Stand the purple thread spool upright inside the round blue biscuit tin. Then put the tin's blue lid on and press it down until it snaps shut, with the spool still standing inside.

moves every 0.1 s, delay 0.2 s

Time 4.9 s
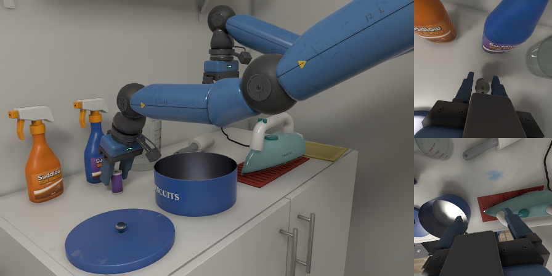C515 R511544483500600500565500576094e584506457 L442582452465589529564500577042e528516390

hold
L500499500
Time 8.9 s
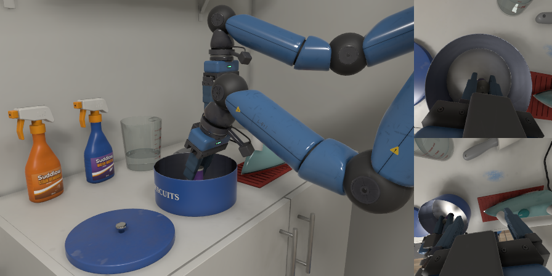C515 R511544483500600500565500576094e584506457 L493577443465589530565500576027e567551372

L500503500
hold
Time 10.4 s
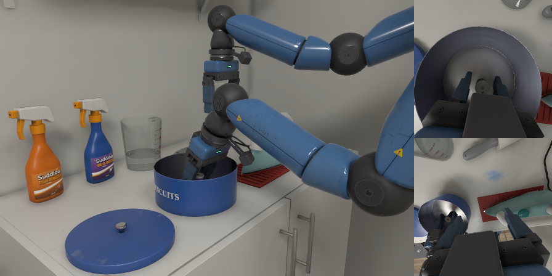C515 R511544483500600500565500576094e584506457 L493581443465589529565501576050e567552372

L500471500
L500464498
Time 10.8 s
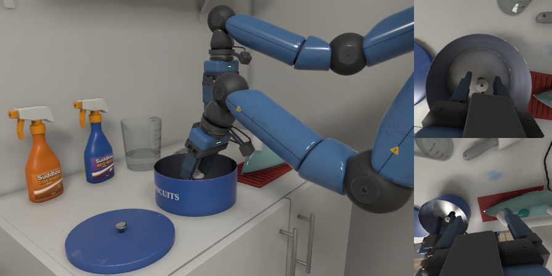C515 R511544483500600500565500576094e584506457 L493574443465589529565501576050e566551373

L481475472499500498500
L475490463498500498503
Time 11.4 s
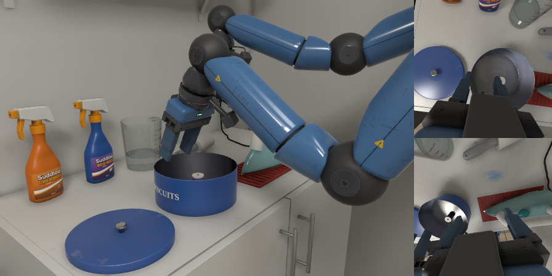C515 R511544483500600500565500576094e584506457 L482558426468591527565500576053e556548372

L473501459498499498500
L473503460498499498500
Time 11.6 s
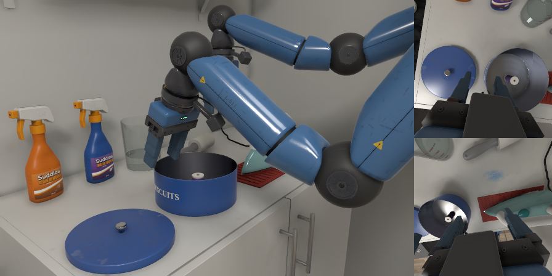C515 R511544483500600500565500576094e584506457 L476558417471592526565499576053e552547369

L477511464498500499503
L482520471498500499500
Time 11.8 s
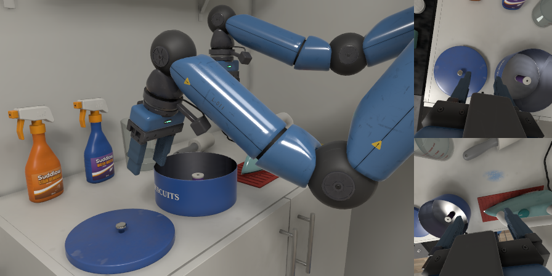C515 R511544483500600500565500576094e584507457 L470559408472593525565499576053e549546366

L489523482
L495521493
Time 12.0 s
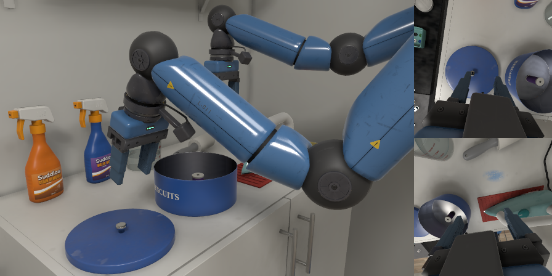C515 R511544483500600500565500576094e584507457 L465560401473593524565499576053e546545363

L499516498
L501510500
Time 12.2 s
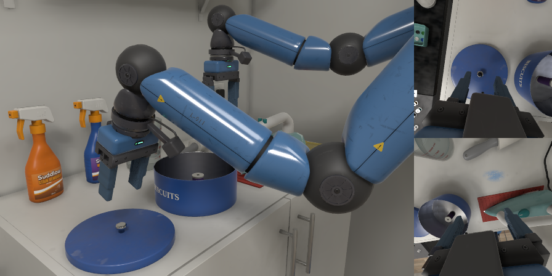C515 R511544483500600500565500576094e584507457 L462565395474594523565499576054e546545361

hold
hold
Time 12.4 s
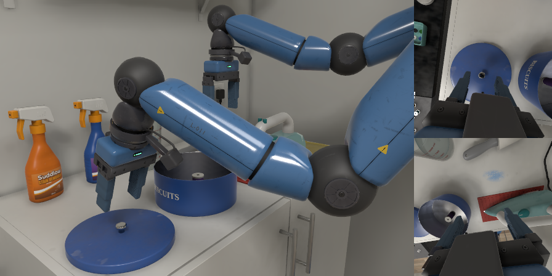C515 R511544483500600500565500576094e584506457 L461570394474594523565500576056e547546360

hold
hold
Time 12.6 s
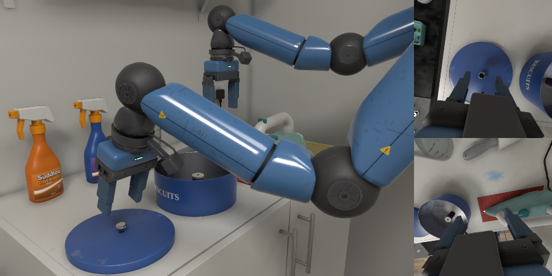C515 R511544483500600500565500576094e584506457 L461571395474594523565500576056e548546360

L499508501
L498517502500500499487
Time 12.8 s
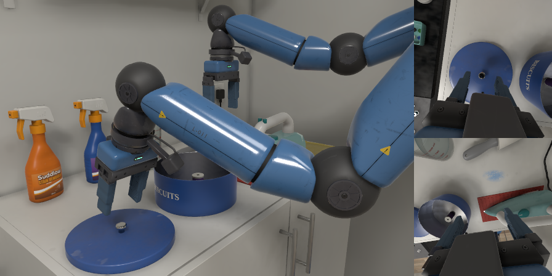C515 R511544483500600500565500576094e584506457 L461571395474594523565500576056e548546360

L497523503
L497523503500500500478
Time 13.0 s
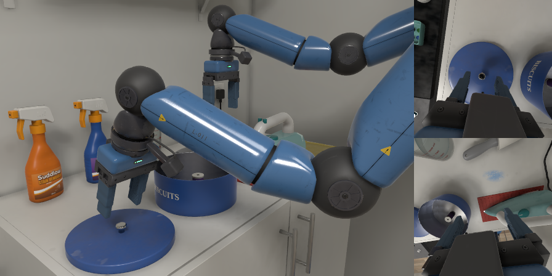C515 R511544483500600500565500576094e584506457 L461574395474594523565500576056e548546360

L498518502
L499510501
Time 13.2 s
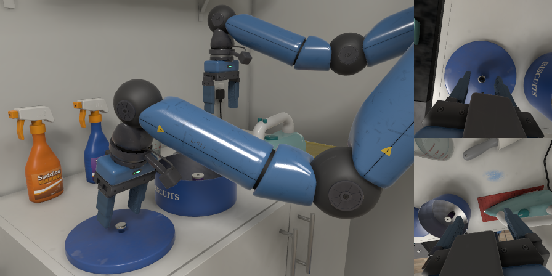C515 R511544483500600500565500576094e584506457 L460578395475594523565499576056e548546360

L500504500
hold
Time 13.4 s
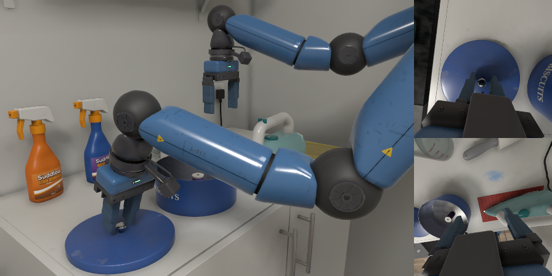C515 R511544483500600500565500576094e584506457 L459582396474594522565499576034e549547360

hold
L500500500500500500477
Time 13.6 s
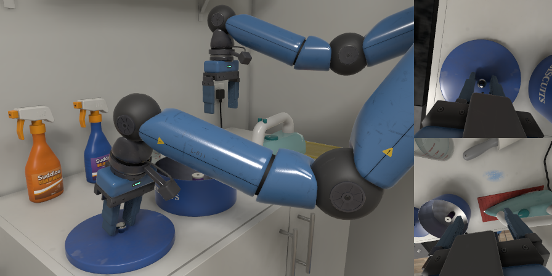C515 R511544483500600500565500576094e584506457 L459583396474594522565499576034e549547360

hold
hold
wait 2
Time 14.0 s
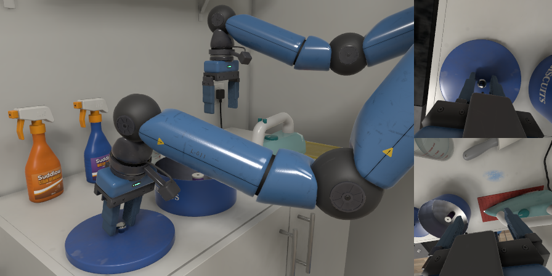C515 R511544483500600500565500576094e584506457 L459583396474594522565499576034e549547360

hold
hold
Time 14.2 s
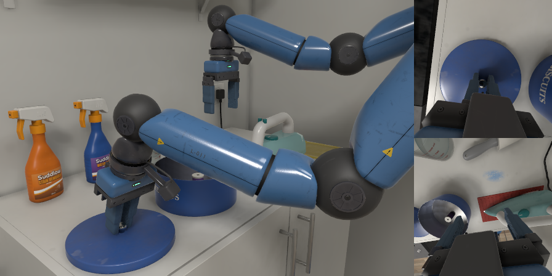C515 R511544483500600500565500576094e584506457 L459583396474594522565499576021e549547360

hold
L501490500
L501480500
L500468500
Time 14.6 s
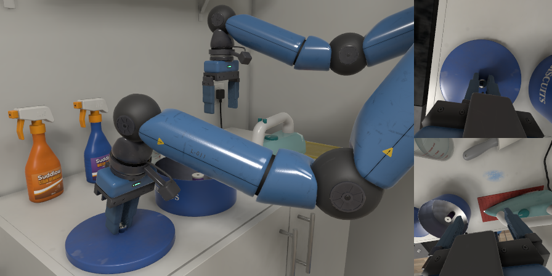C515 R511544483500600500565500576094e584506457 L459583396474594522565499576020e549547360

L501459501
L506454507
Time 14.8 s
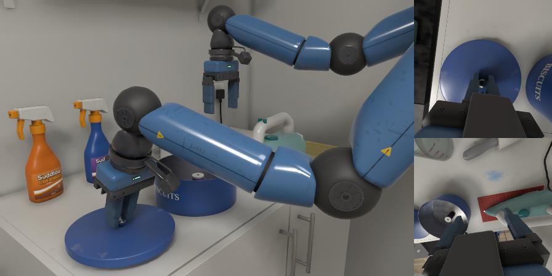C515 R511544483500600500565500576094e584506457 L459579396474594522565499576020e548546361

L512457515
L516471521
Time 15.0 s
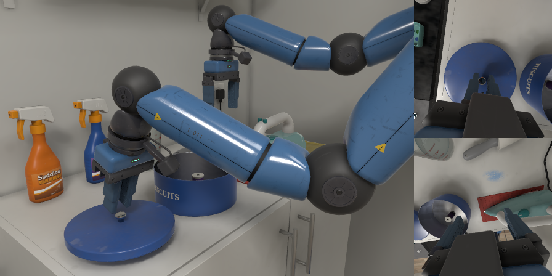C515 R511544483500600500565500576094e584506457 L459570396474594523565500576018e546545361

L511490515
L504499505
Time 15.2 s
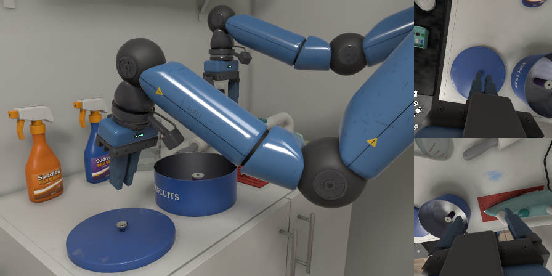C515 R511544483500600500565500576094e584506457 L462560399474594523565500576011e544543364

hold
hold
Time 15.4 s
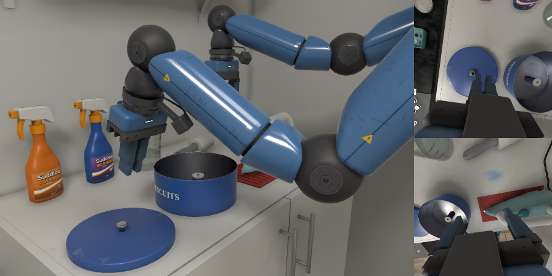C515 R511544483500600500565500576094e584506457 L465558403474594522565500576011e544543365

L498505496500500500510
L497512493500500500529
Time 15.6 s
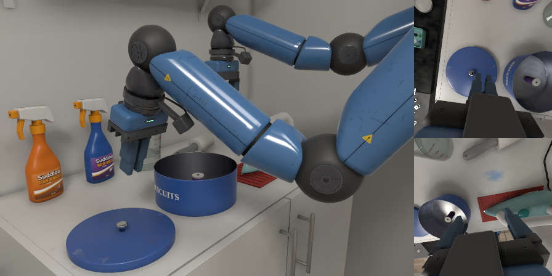C515 R511544483500600500565500576094e584506457 L465558403474594522565500576011e544543365

L495518489
L494522487500500500540
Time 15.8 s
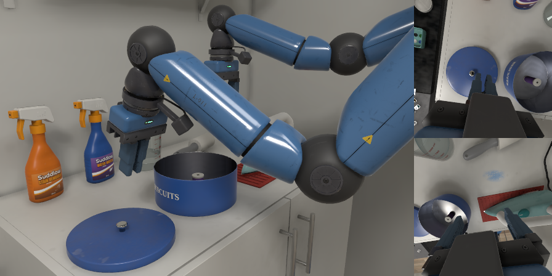C515 R511544483500600500565500576094e584506457 L465558403474594522565499576011e545543365

L495520487
L496516489500500501521
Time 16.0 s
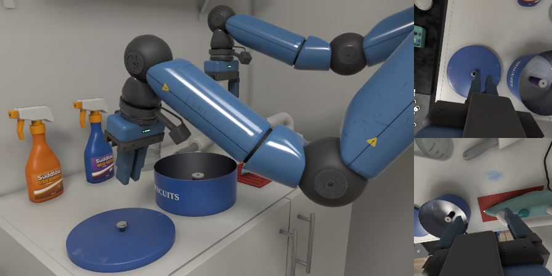C515 R511544483500600500565500576094e584506457 L463563400475594522565499576021e545544364

L497511493
L499506496
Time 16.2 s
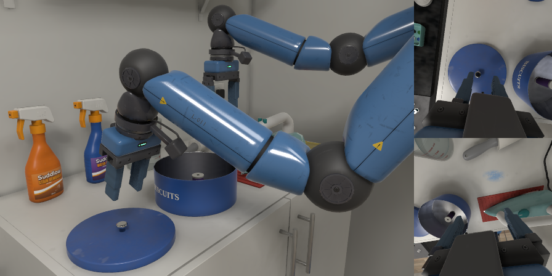C515 R511544483500600500565500576094e584506457 L462567397475594522565499576050e546545362

L499502499
hold
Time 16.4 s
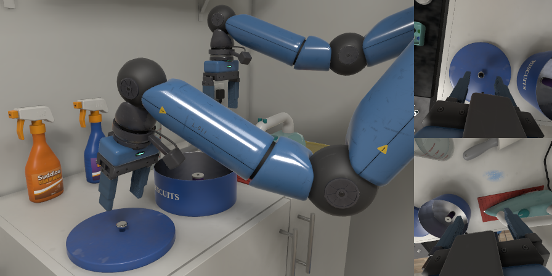C515 R511544483500600500565500576094e584506457 L461570396474594522565500576057e547546361

hold
hold
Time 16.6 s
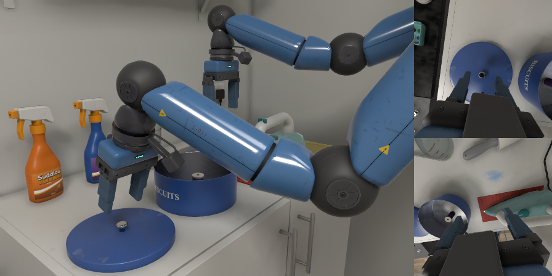C515 R511544483500600500565500576094e584506457 L461571395474594522565500576057e547546361

hold
hold
L501499499
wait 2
